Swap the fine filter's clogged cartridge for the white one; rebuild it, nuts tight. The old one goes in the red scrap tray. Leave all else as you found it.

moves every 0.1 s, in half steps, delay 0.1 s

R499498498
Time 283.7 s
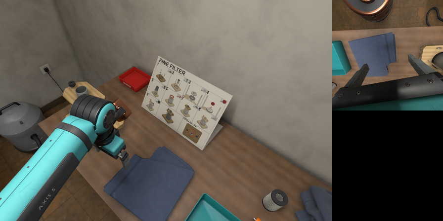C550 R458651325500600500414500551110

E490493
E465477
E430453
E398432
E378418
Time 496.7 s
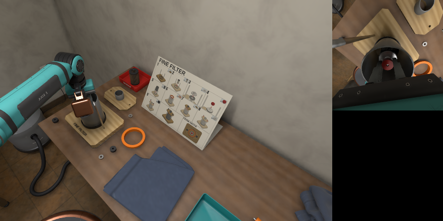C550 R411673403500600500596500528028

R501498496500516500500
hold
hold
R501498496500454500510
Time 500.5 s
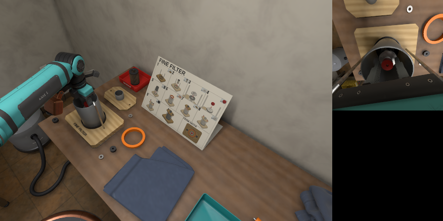C550 R411673403500600500584500446038

R501496497500594500500
R500498497500628500500
R501498496501634499500
R502498497501632498500
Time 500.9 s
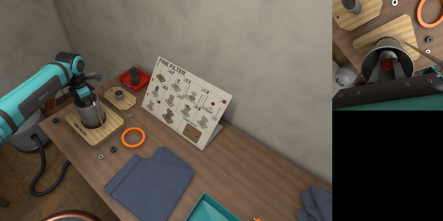C550 R411673403500600500552500415028

R501498496500632500500
R501498496500632500500
R502498496500634500500
R501498498500634500500
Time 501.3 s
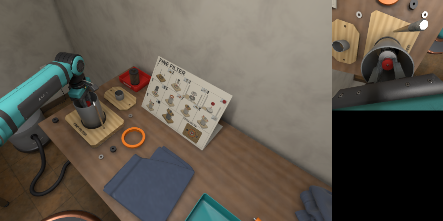C550 R411673403500600500472500404028

R501498497500632500500
R502498496500632500500
R501498496500632500500
R502498496500632500500
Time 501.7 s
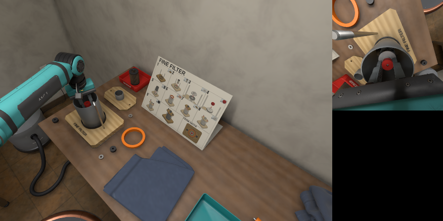C550 R411673403500600500410500457028

R501498496500632500500
R502498496500614500500
R501498496500572500500
hold
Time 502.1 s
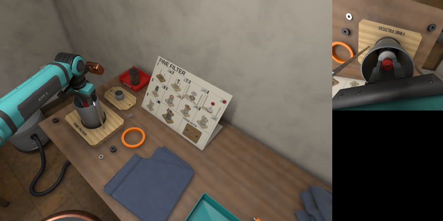C550 R411673403500600501407500536028

R501498497499506498500
hold
hold
hold
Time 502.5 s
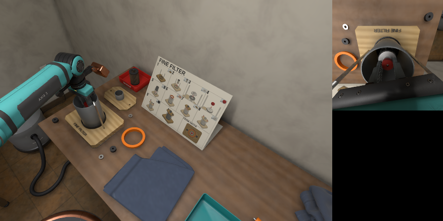C550 R411673403500600500412500548028

R503498496500532500500
R503498496500566500500
R502498496500592500500
R502498496500596500500
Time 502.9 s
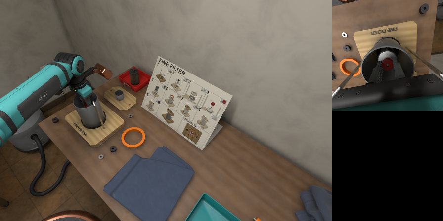C550 R411673403500600500426500568028

R501498496499596499500
R502496497498596499500
R502496496498596499500
R501496496498598499500
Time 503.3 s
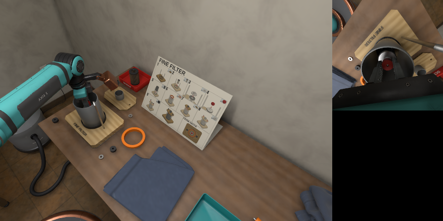C550 R411673403500600500477500597027

R501496496498598500500
R502496496500598500500
R501496496500598500500
R501496496500600500500
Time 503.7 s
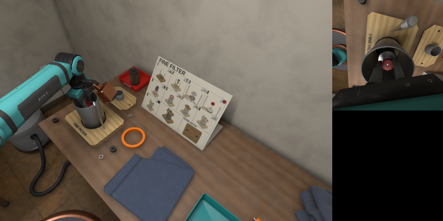C550 R411673403500600500535500594027

R501496497498602501500
R501498497498596501500
R500498497499566501500
hold
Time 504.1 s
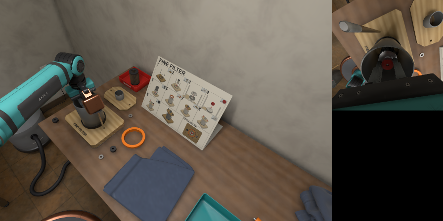C550 R411673403500600500581500559029

R501498498500510500500
hold
hold
R500498500500522500500
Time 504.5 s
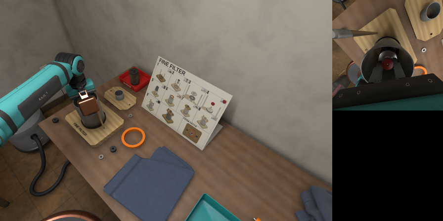C550 R411673403500600500586500552028

R500498500500544500500
R501498498500562500500
R501498498500560500500
R501498498500544500500
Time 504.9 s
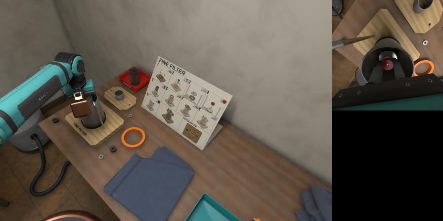C550 R411673403500600500596500529027

hold
hold
hold
R500498498500504500512
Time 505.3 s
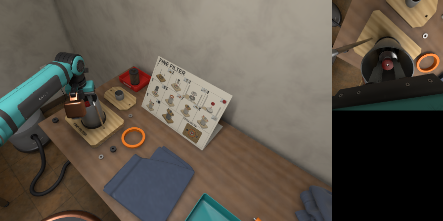C550 R411673403500600500599500516028

hold
hold
hold
hold
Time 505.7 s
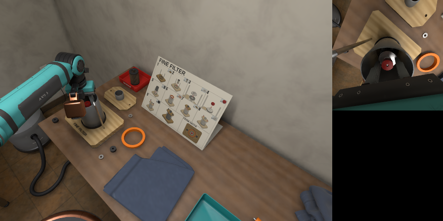C550 R411673403500600499599500515040

hold
R501470496
R501440496
R505408497
R515402496
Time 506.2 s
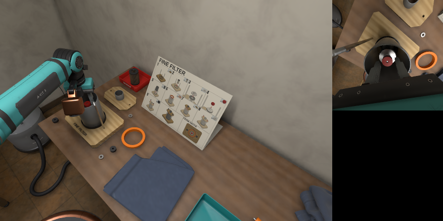C550 R411667403500600500599500515040

R538420491
R565452483
R597492476
R620522471
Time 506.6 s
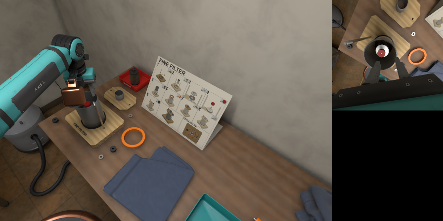C550 R419654401500600500599500515040

R632540469500494500500
R636548470500486498500
R635554469500470498500
R630562469500456498500
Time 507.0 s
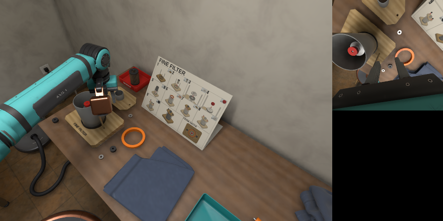C550 R442662396499600500598501520040

R620578471500446498500
R609594474501444498500
R592608478501444498500
R573616482501446498500
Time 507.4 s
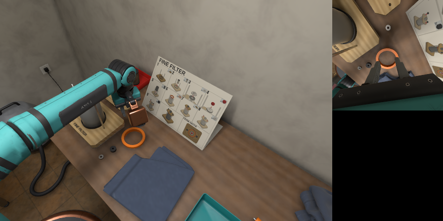C550 R463676391499600500586501550040

R546610487499454497500
R526592492500464497500
R510562495500474497500
R503540497500484497500
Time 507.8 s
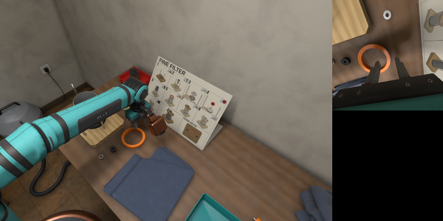C550 R472695390499600500569501572040

R499520499501492499500
R499510499501496499500
hold
R499500498
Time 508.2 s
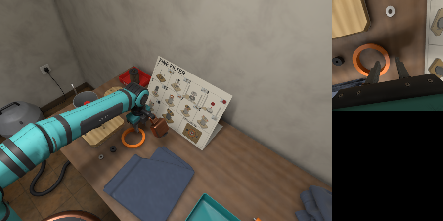C550 R472699389500600500565500576040

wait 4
R497496500
hold
hold
hold
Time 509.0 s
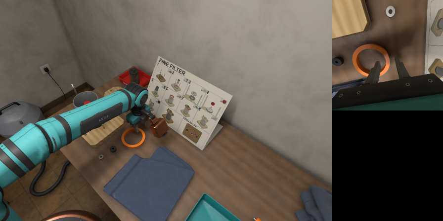C550 R472699390500600500565500576040

R499514498500500500492
R499530498
R499540498
R497534500
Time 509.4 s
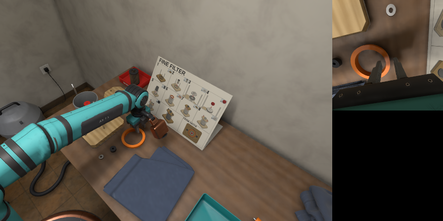C550 R472703390500600500565500576032

R497520497
hold
hold
hold
R499498498500500500468
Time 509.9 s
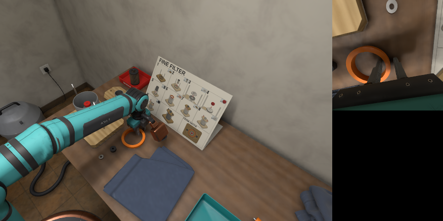C550 R471707389500600500565500576032

hold
hold
hold
hold
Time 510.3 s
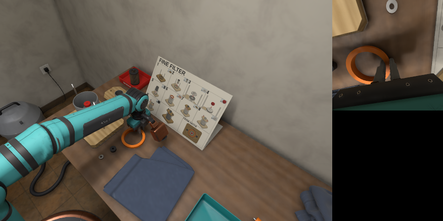C550 R471707389500600500565500576012

hold
R498468501500496500500
R498436501500492500500
R499394498500486500500
R497370497500480500500
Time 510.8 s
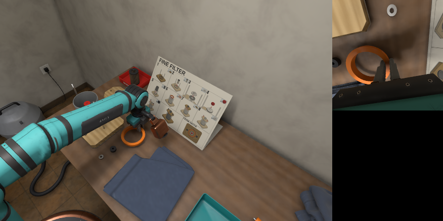C550 R471700390500600500563500578012

R493352501500476500500
R486348505500474500500
R467352512500474500500
R450358521500474500500
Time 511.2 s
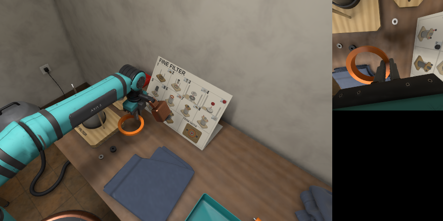C550 R470675390500600500550500586012

R425370530500474500500
R410384539500476500500
R393402544501476502500
R384414549501476502500
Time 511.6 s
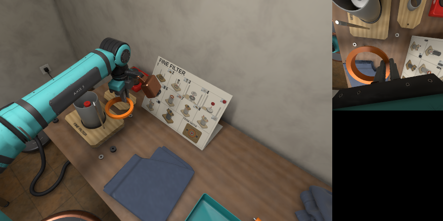C550 R457652396501600500536500593012

R374428553499474503500
R371438555499474503500
R364456557501474502500
R365476556500474502500
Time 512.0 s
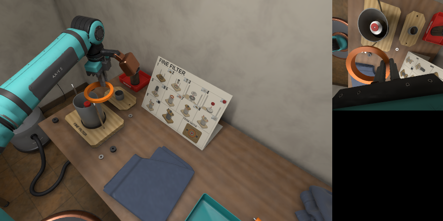C550 R435639406501600499521501598012

R379512550500476502500
R401546541500478502500
R433572528500482502500
R459580515500484502500
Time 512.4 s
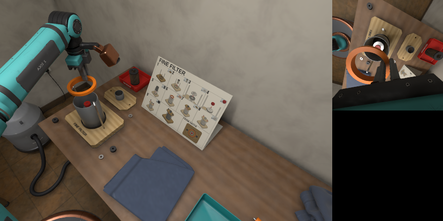C550 R414642414501600499506501600012

R482568505500488502500
R494546500502492500500
R498524498
R500510498
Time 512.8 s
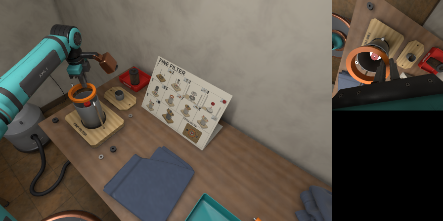C550 R411653416500600500499500600012

R500504498
hold
hold
hold
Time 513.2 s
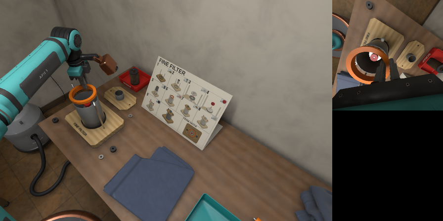C550 R410655416500600500499500600012

hold
hold
hold
R502496496
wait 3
R502512496
R502528496
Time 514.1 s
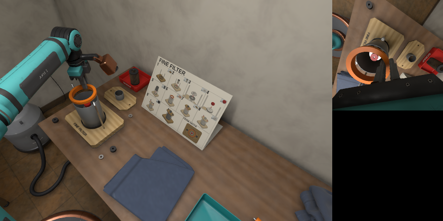C550 R411655416500600500499500600012

R500534496
R500526496
R500518496500498500500
R500514496
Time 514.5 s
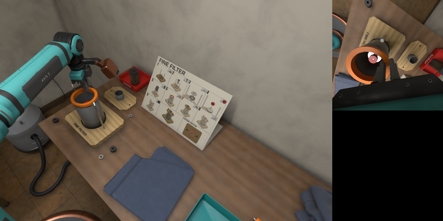C550 R411660416500600500499500600012

R500510498
hold
hold
R500498498500500500513
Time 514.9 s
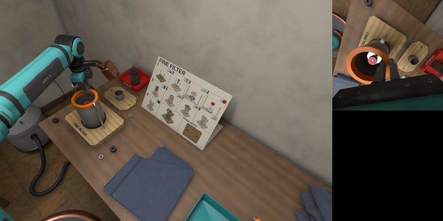C550 R411662416500600500498500600012

hold
hold
hold
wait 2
R504472500500500500540
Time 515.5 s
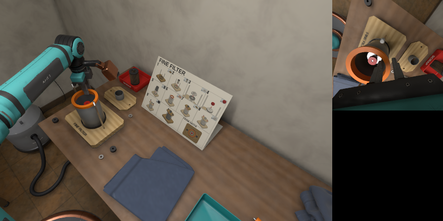C550 R411662416500600500498500600025

R508450506500500500540
R525444528500500500520
R545464555
R570492589500490500500
